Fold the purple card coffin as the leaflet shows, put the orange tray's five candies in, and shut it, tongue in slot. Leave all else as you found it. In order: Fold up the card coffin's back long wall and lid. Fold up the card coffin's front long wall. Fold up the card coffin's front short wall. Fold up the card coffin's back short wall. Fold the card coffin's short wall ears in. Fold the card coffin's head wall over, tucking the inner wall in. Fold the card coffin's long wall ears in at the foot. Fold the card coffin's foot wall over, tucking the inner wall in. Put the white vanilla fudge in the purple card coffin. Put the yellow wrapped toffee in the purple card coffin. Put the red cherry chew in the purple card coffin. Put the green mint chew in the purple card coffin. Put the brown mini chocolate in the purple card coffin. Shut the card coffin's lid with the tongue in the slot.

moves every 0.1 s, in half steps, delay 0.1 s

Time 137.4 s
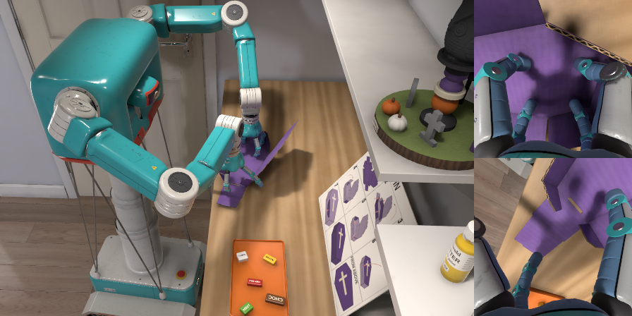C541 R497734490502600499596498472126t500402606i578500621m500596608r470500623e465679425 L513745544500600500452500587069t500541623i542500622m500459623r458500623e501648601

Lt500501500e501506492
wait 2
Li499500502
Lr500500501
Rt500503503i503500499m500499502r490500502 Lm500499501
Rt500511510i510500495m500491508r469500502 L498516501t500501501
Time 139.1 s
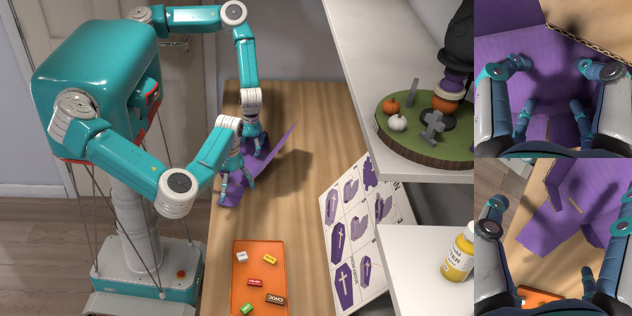C541 R497734490502600499596498472122t500432624i595500610m500567624r407500611e465680425 L513745544499600500452500588069t500542623i542500623m500459623r458500623e501648601

R501514502t500507500m500489500
R500516500t500506500m500489500
R500516500t500505500m500489500 Lr501500501
R500512500t500506500m500489500
R500506500t500507500m500496500
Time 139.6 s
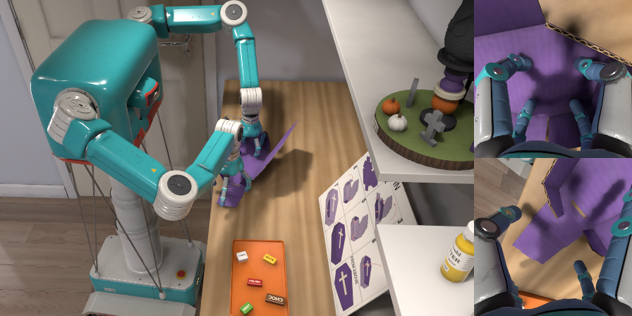C541 R497739490502600499596498472091t500445624i596500609m500551624r407500612e465682425 L513745544499600499452500588069t500542623i542500623m500459623r458500623e501648601

R500504500t500508500m500496500 Lm500498500
Rt500508499m500497499
R503498500t500499500m500493499r497500497
Rt500511499i498500501m500477495r499500499 Lm500500499
Rt500505500i500500499m500494500r496500497 Lm500501500
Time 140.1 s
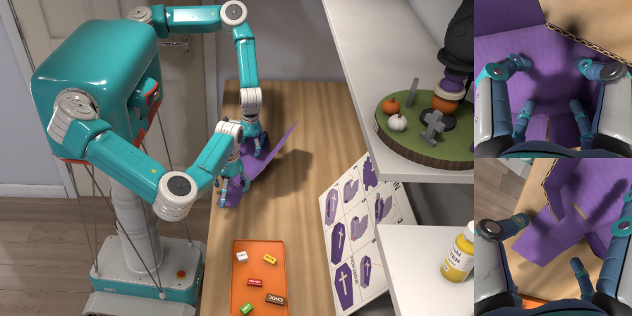C541 R497740490502600499596498472074t500455623i596500609m500543623r407500612e464683425 L513745544499600499452500588071t500542623i542500623m500457623r458500623e501648601

R502506499t500514498i499500501m500486497r498500498
R502514499t500497500i502500498m500512502r495500495 Li501500501
R502518499r497500497 L498518501502500499500r502500500
R502520499i503500497r498500498
R502518499i502500498
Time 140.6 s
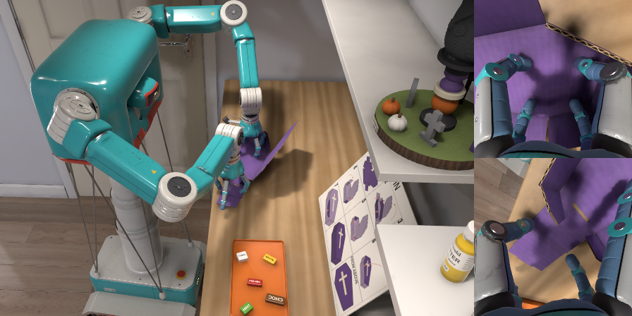C541 R497742490502600499596498472063t500460623i593500612m500537623r408500612e464684426 L513745544499600499452500588070t500542623i542500623m500458623r458500623e501648601

R500514500i504500496
R500510500r498500498
R502508499
hold
R502506499500502500500r496500497 Lm500501500
